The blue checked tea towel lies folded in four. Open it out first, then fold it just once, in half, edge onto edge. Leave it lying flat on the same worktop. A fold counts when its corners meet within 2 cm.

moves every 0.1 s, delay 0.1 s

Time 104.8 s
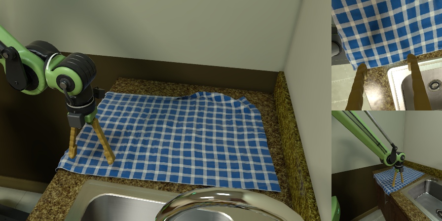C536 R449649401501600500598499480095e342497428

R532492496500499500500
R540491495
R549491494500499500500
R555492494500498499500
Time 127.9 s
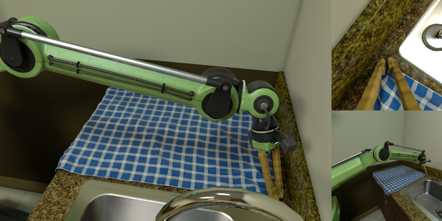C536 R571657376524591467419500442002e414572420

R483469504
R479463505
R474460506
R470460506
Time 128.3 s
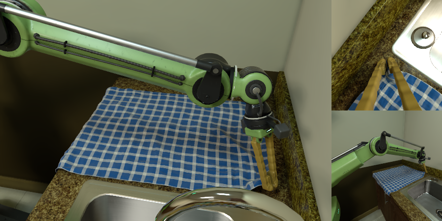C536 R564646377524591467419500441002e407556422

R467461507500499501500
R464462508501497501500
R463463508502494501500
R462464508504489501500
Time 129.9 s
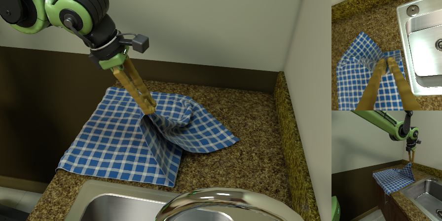C536 R488602395543589511488518402002e330493429

R450530511502481493500
R452533511501481492500
R453534511501482492500
R454536510501482491500
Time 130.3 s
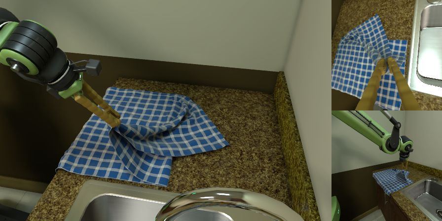C536 R466616400549583527519520404002e320491430

R455538510501482490500
R458539509501483490500
R461539509501484490500
R466537508500487491500
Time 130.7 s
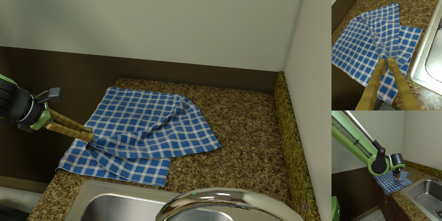C536 R447632405554574541545516412002e322491425

R472534506500489493500
R478531504500491495500
R483528503500494496500
R486522503499496498500
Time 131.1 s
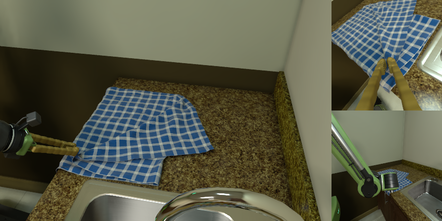C536 R435647408556566550561509421002e334496415

R489516502499496499500
R494509501
R498503500500499500500
hold
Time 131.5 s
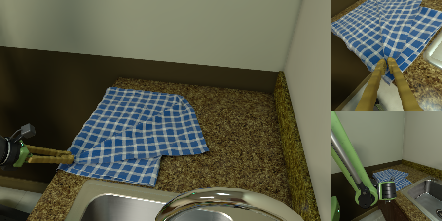C536 R430655408556564553565507424002e341500408

hold
hold
hold
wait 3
R503491498
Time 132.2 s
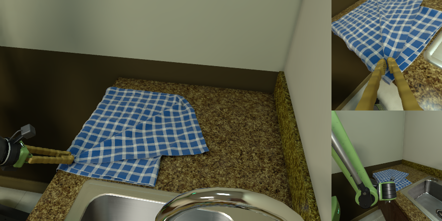C536 R430655409556564553565507424002e341500408

R507480497
R511469496
R514461495
R517455494
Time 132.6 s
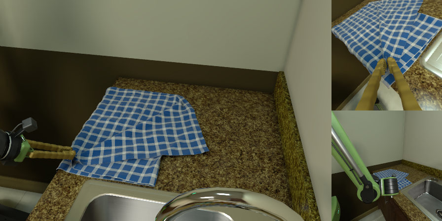C536 R433648407555565553565507424002e335497413

R519452493
R522452492
R524452491
R526453491
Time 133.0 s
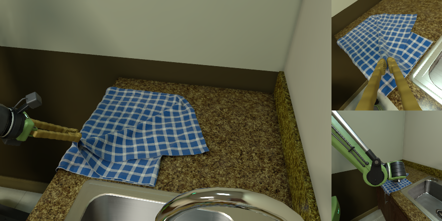C536 R442628404554565553565507424002e321492423

R527455491
R525458492
R519466493
R502489497
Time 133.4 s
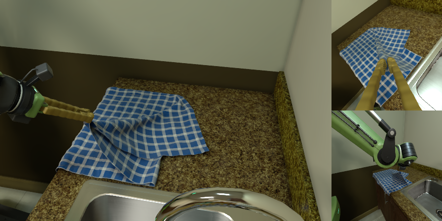C536 R453609400555565553565507424002e316490427

R486515501
R475531504
R470538505
R468540504
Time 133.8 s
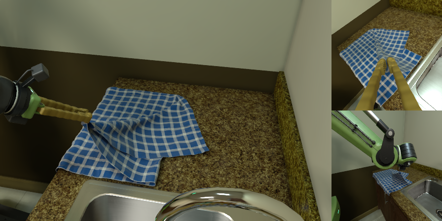C536 R450613400556563553565506424002e316490427

R468541504
R471542505499499502500
R473543505498499503500
R476540505
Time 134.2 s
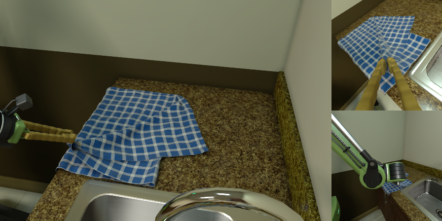C536 R436632402557563553564506424002e322492421

R478536504498500502500
R481532503
R484526503499499502500
R488520502499499502500
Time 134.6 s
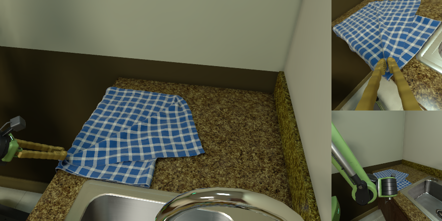C536 R427648405556565551564506423002e332496412

R490515502
R494507501
hold
R499499501
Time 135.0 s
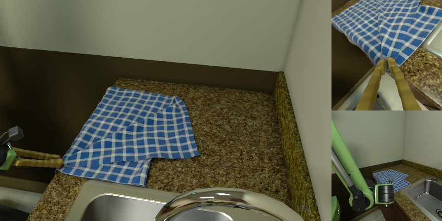C536 R423655405554566551564506424002e337499408

hold
R499499500
hold
R498499499
hold
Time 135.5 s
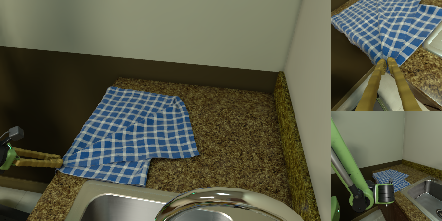C536 R423655405554567551565506424002e337499408

hold
hold
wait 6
R505492499
R512484497499500501500
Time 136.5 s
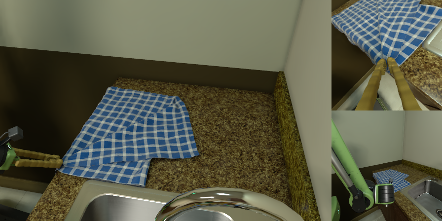C536 R423655405554567551565506424002e337499408

R518477496
R524471495499501501500
R530464494499501500500
R534459494498500500500
